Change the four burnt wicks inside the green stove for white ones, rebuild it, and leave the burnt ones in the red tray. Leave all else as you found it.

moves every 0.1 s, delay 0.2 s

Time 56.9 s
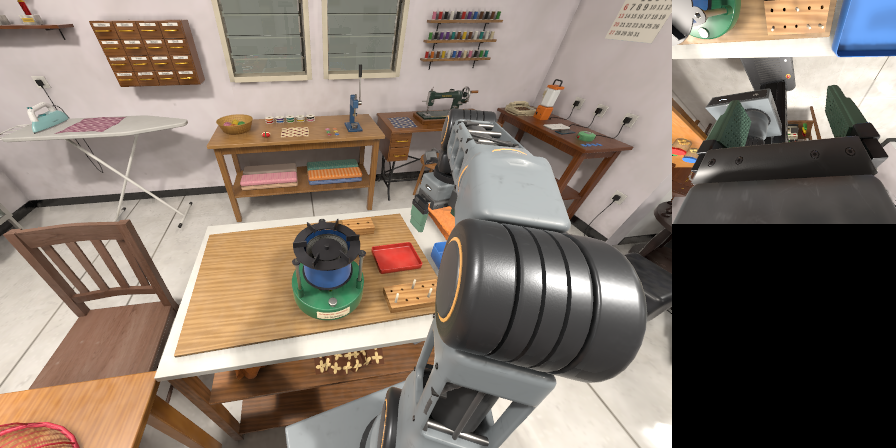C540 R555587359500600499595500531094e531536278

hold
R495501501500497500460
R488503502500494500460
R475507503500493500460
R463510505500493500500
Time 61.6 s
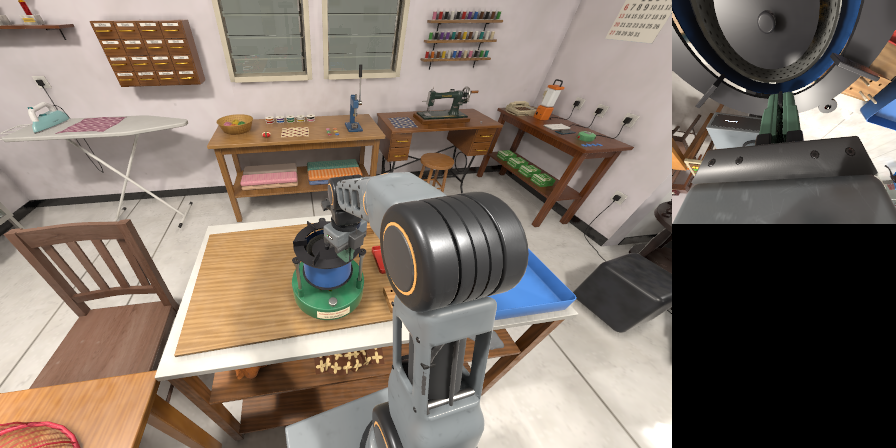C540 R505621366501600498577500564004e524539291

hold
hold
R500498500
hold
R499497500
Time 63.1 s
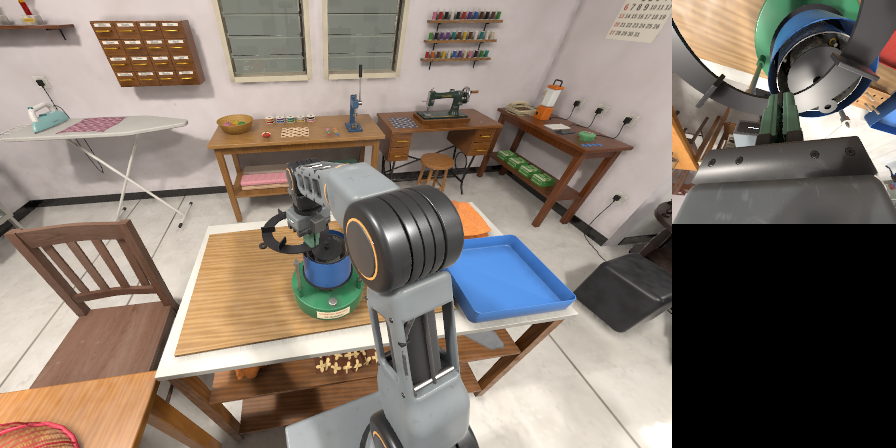C540 R477618375501600499577500564004e511546304

R445513506
R445513503
R446514500
R447517497501499501500
R451524496
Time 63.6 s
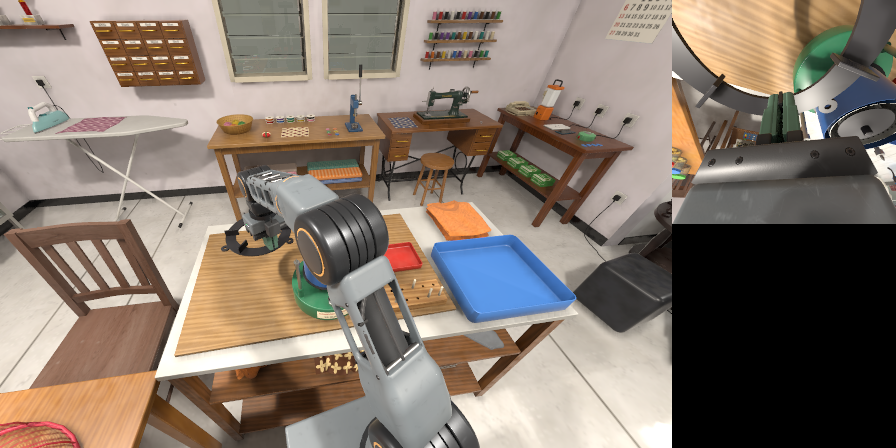C540 R449626379501600499577500564004e495559314

R457533497
R466543498
R474549498
R482552498
R488553499
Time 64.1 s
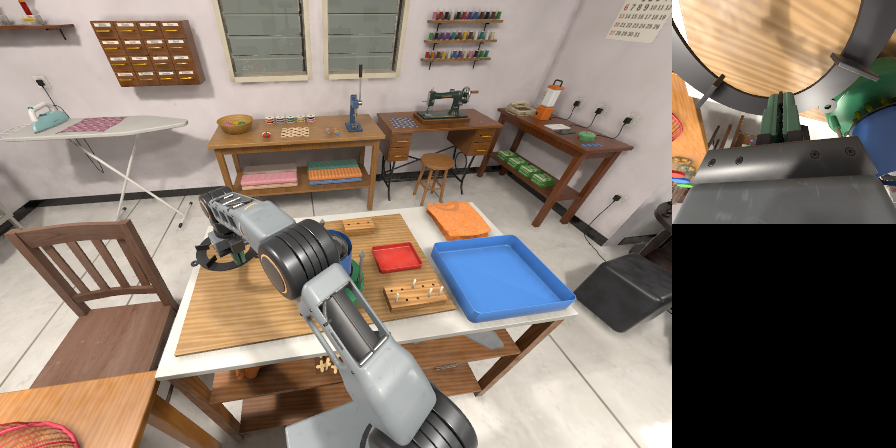C540 R426644377501600499576500565004e481575319

R493553499
R496550500
R498539500
R500527501
R500516501
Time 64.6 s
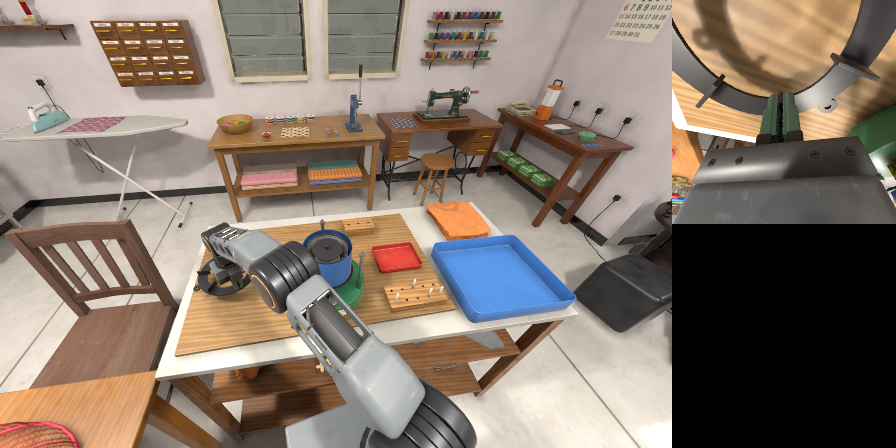C540 R421671377501600499576500565004e476590322

R501511500500500500518
R500505500
hold
R500503500
hold
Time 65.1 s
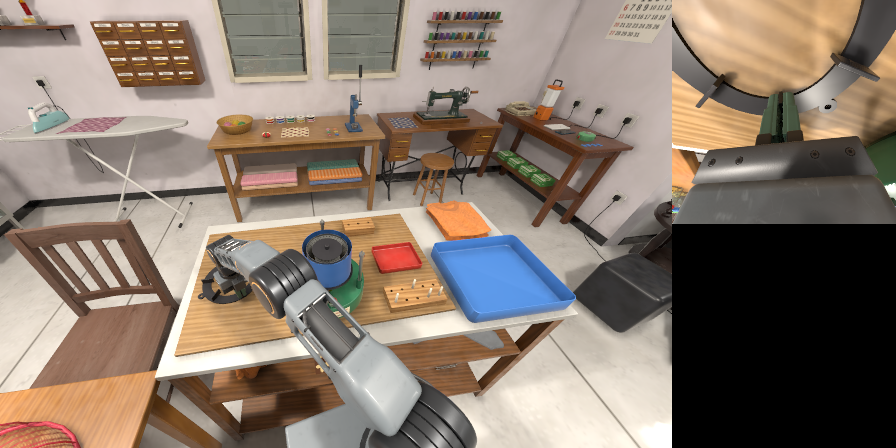C540 R421678377501600500576500565004e475593323

R501501500
hold
hold
R501495500
R501487500499500500508
R501472501500502500500
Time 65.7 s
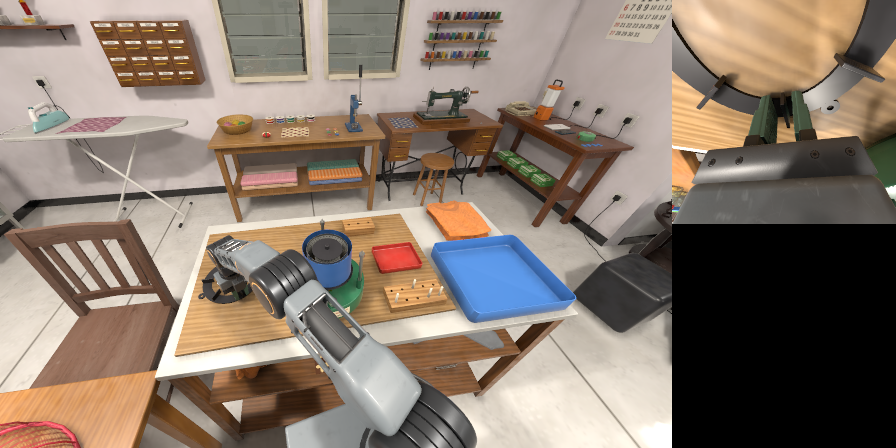C540 R421678377501600499576500565022e475593323

R502460501500504500500
R506452501500506500500
R512449501500508500500
R519449502500509500500
R526452502500509500500
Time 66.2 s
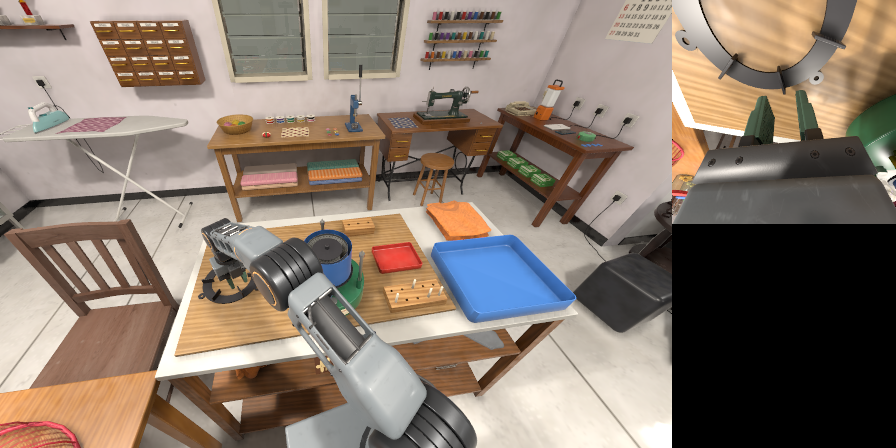C540 R424657377501600499581500558030e479580320

R533457502500509500500
R538461502500509500500
R543466503499509499500
R546472503499508499500
R549477503500507499500
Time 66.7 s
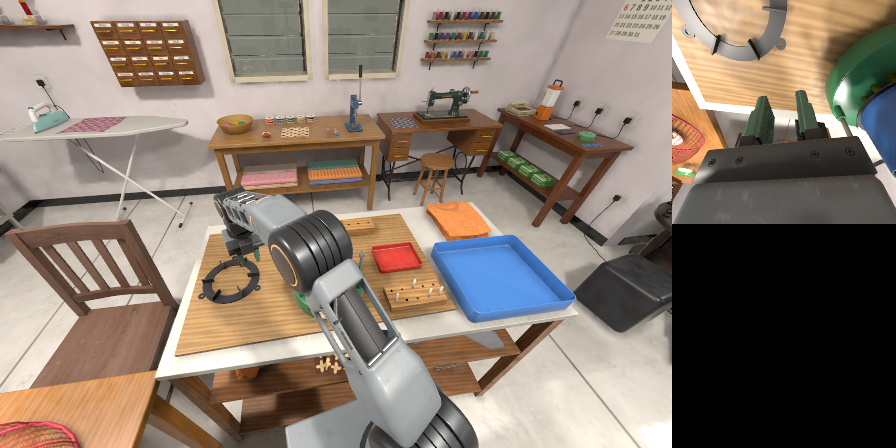C540 R439637378500600499589500545030e489565316

R551480503500506500500
R553482503500506500500
R553484503500505500500
R553485503500505499500
R552487503500506499500
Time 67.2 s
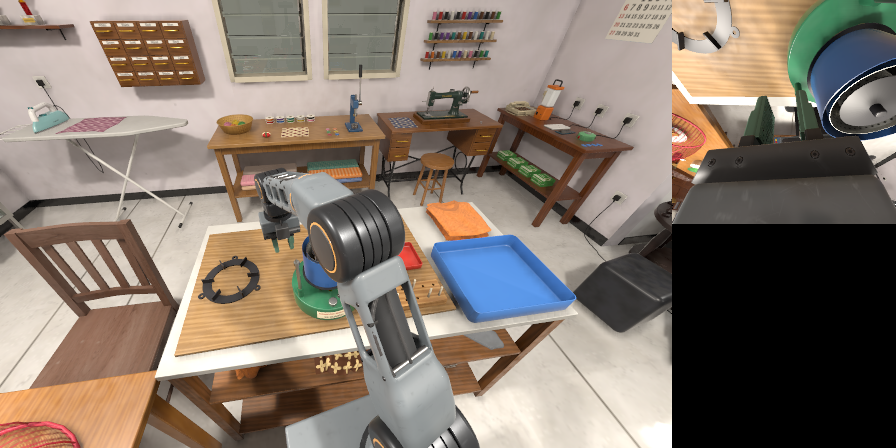C540 R468624379500600499594501533030e507550309

R549490503500507499500
R544494503500508499500
R530499502500508500500
R516503501500507500500
R506503500
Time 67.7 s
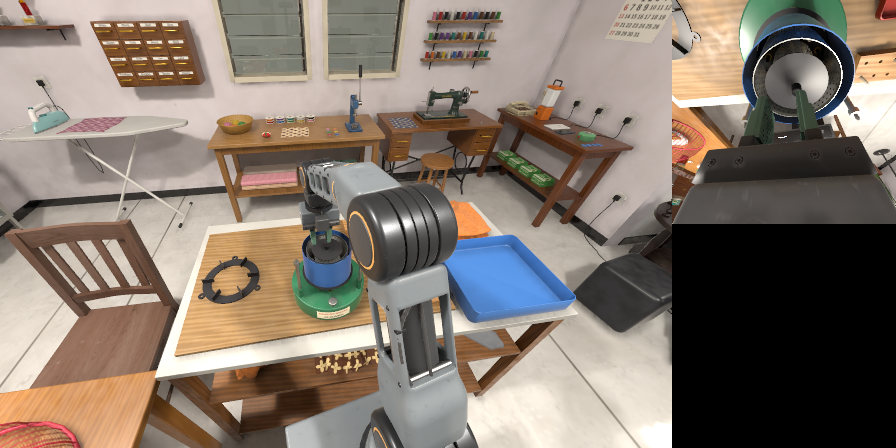C540 R491620380500600499598500521030e517545304

R502502501
hold
R500500500
hold
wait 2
R500504500
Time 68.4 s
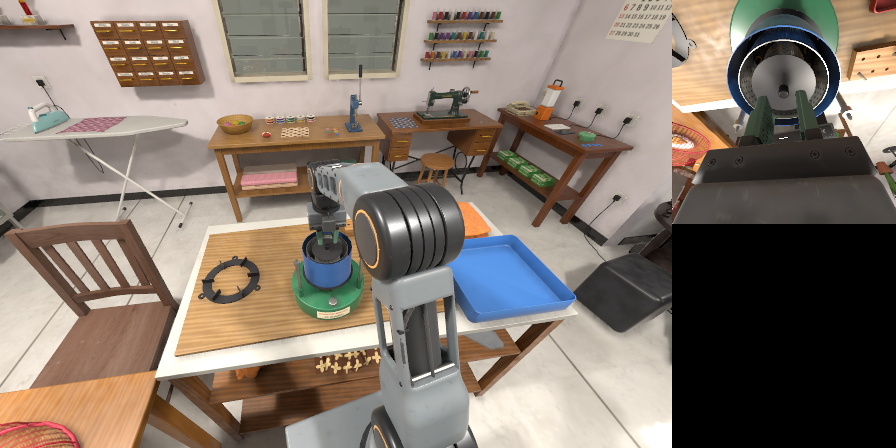C540 R493621380500600499598500517030e518545305

R500508500
R500514500
R500517499
R500515499
R500510500
hold
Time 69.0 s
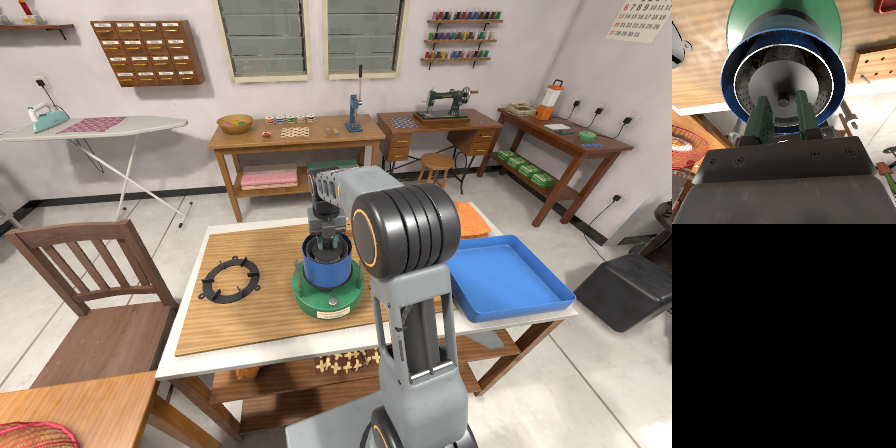C540 R493626380500600499598500517030e517545306

R500501500
R500500500500500500481
hold
hold
R500500500
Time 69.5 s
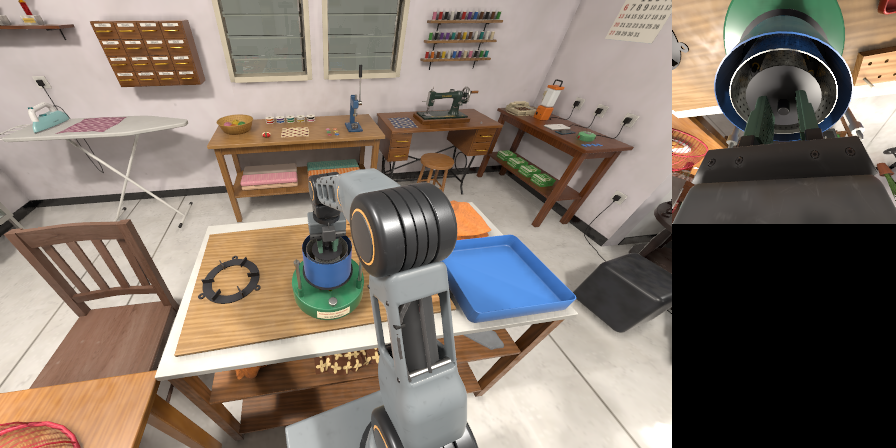C540 R493629380500600499598500518027e517546307

hold
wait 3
R500496500
R500490500
R500482500
R500478500
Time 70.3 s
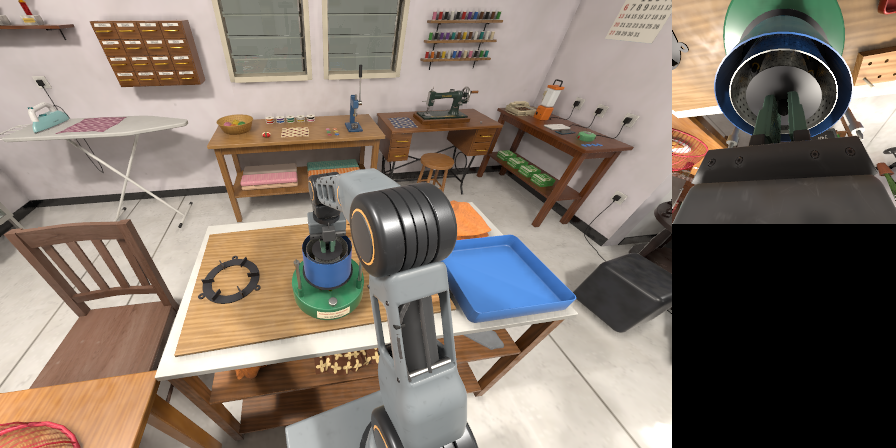C540 R493628380500600499598500518013e517546306

R500479501
R500484500
R500492500
hold
hold
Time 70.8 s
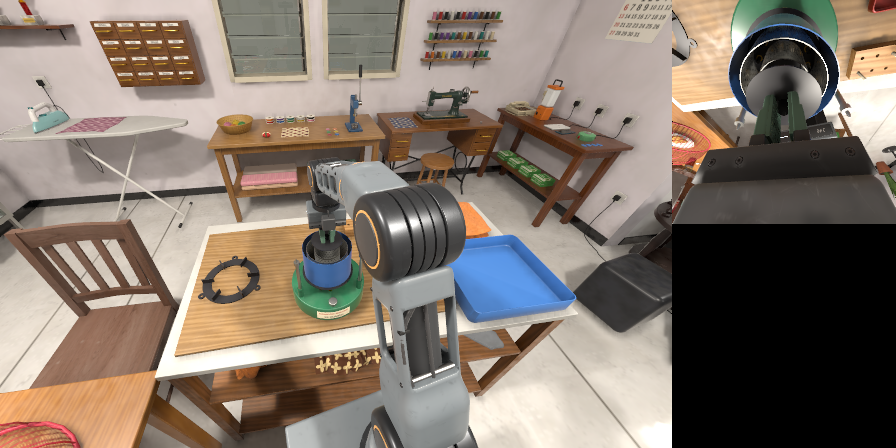C540 R493619380500600499598500517013e518544304

hold
R494500499
R485500498
R471500497
R460500495
R451500494
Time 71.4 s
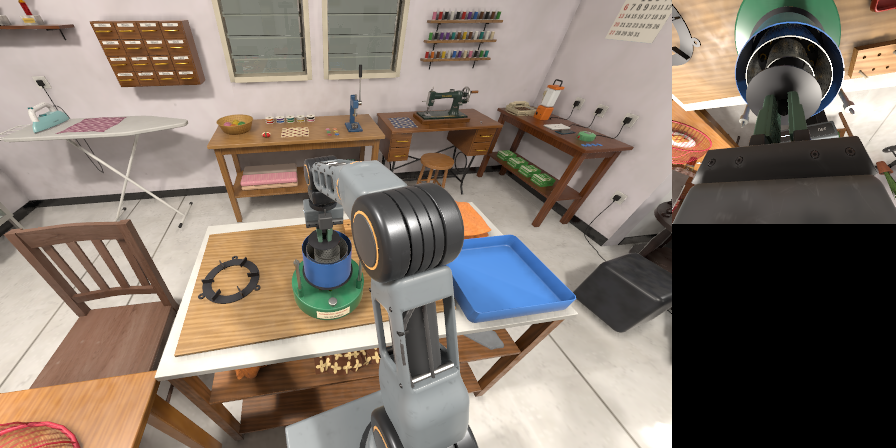C540 R489619380500600499598500517013e516545305

R447502494
R448512494
R453525494499500501500
R463537495
R472546497
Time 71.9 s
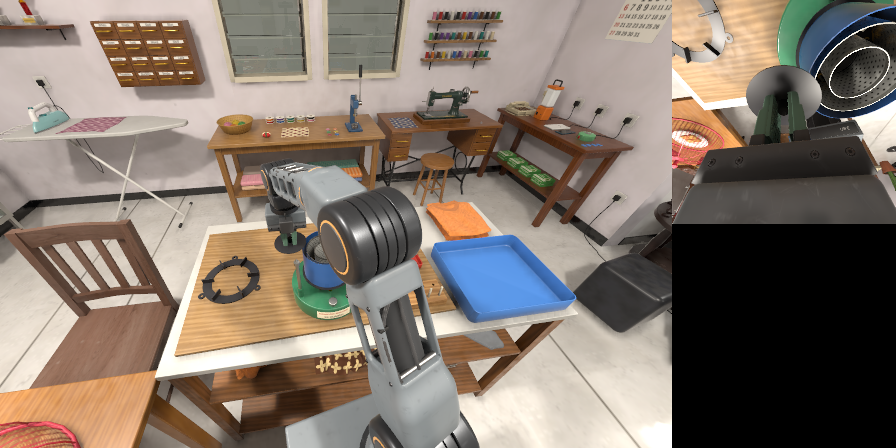C540 R463622377501600499598499517013e504551309

R481551498
R487554498
R491555498
R494554499
R497553499
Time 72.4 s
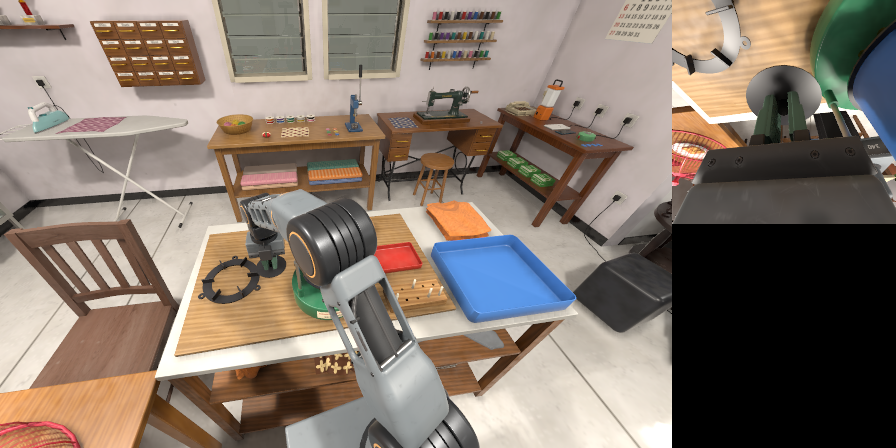C540 R451648376500600498598500518013e495561316

R498549499
R499538499
R500526500
R501516500
R501511500500501500517
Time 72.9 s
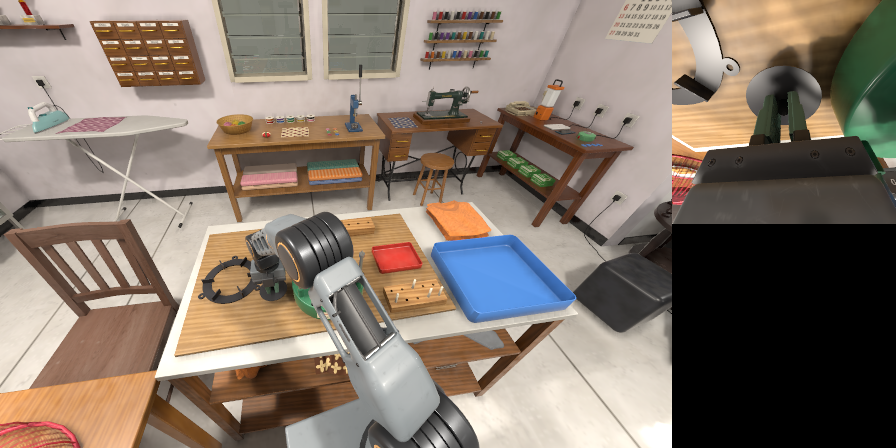C540 R449671375500600498598500518013e490570322

R500505500
R500503500500500500500
hold
hold
hold
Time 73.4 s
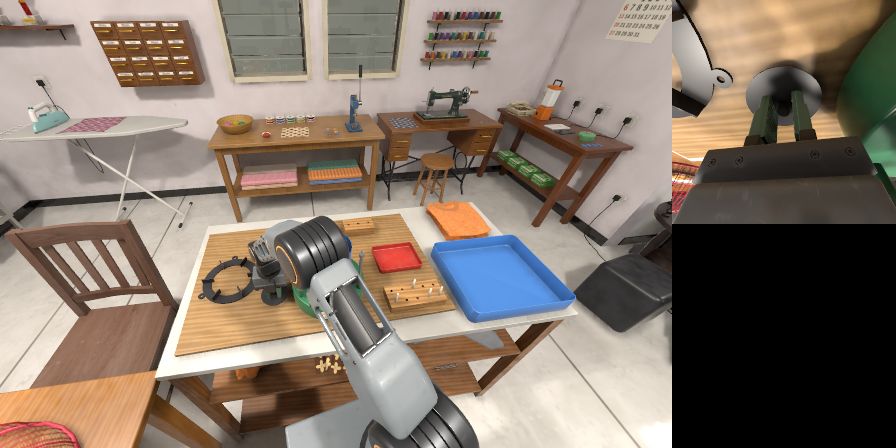C540 R449676375500600498599500517030e489573323

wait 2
R500494500
R500485500500500500492
R500471500
R501459501
R503450501
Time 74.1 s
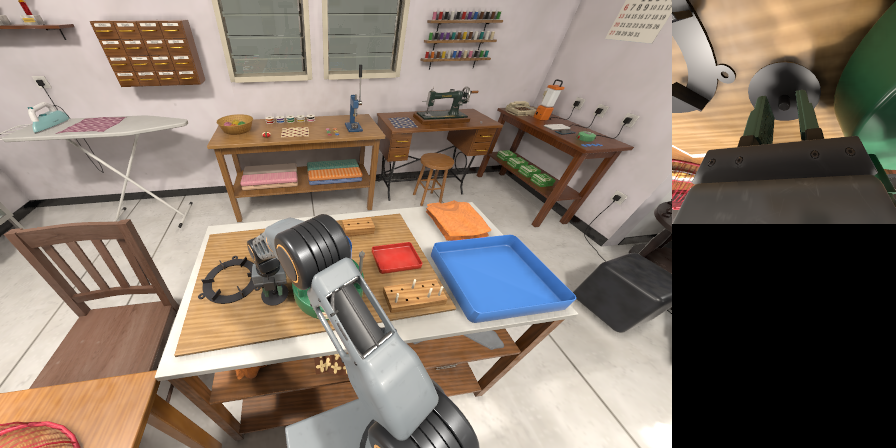C540 R449672375500600498599500517030e489572323

R505446502
R509444502
R513446502
R519448503
R525451504
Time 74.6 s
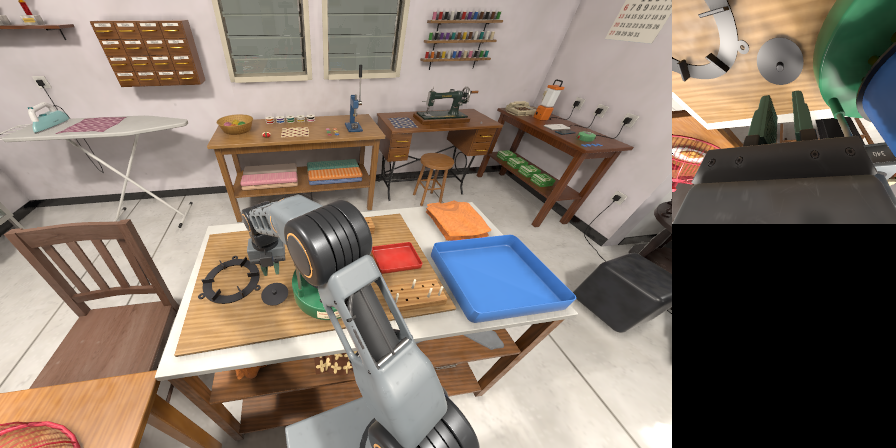C540 R452645376500600499599500517022e496559315

R535461505
R544471505
R551483506
R554491507
R552498506500500499500
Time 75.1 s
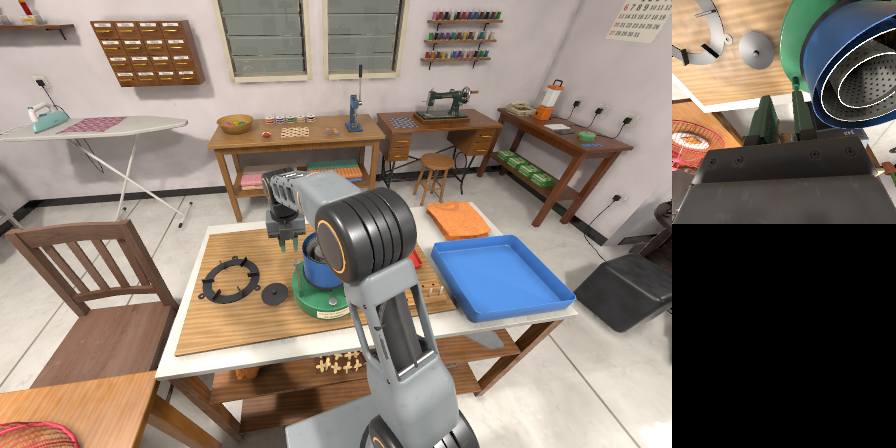C540 R470624378500600498599501517022e507549308

R546502505
R532506504
R518508503
R507506501
hold
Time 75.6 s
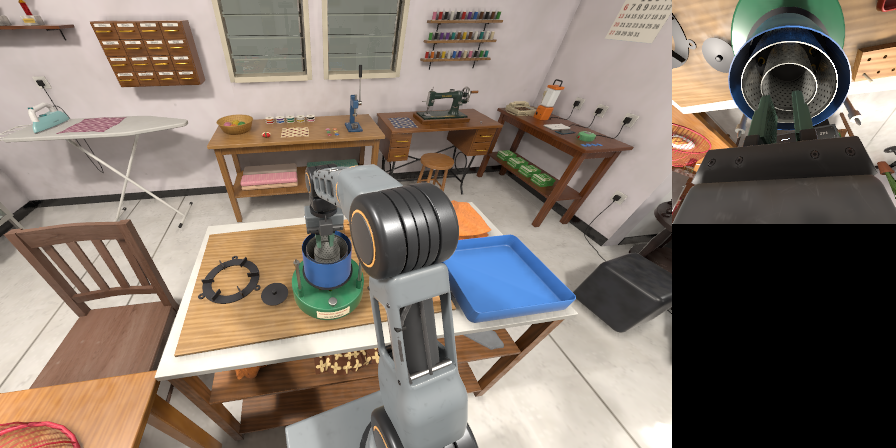C540 R492624380500600498599500517022e517545306

hold
hold
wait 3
R499505500501500500500
R499510500
R499517500
